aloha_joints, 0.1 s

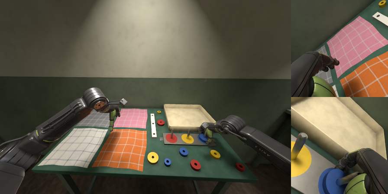R joints 56 60 -52 97 -124 67 -148, 557 -343 827, 0 0 -100, 100 1 0, 48, tips 15 14 124, 24 77 125, 6 77 125, -10 43 56, -22 42 51. L joints 72 41 -51 107 53 -98 49, 535 189 952, 0 0 -100, -100 0 0, 96, tips 15 12 123, 21 -106 124, 4 -106 125, -13 -107 122, -28 -104 102. Torso joints 311. Base. Camera 114 3 1311, 90 4 -44, 4 -100 0
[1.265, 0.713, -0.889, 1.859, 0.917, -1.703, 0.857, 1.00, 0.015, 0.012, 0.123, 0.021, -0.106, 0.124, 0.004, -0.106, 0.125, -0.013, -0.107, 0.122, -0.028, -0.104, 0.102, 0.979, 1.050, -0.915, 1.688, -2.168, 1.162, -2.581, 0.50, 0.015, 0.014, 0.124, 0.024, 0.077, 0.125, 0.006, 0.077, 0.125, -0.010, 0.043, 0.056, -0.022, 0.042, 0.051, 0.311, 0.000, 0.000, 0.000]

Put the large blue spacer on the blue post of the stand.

[1.265, 0.713, -0.888, 1.861, 0.917, -1.704, 0.858, 1.00, 0.015, 0.012, 0.123, 0.021, -0.106, 0.124, 0.004, -0.106, 0.125, -0.013, -0.107, 0.122, -0.028, -0.104, 0.102, 0.978, 1.051, -0.915, 1.691, -2.169, 1.161, -2.579, 0.35, 0.016, 0.035, 0.120, 0.023, 0.067, 0.123, 0.006, 0.066, 0.122, -0.011, 0.043, 0.056, -0.021, 0.041, 0.051, 0.311, 0.000, 0.000, 0.000]
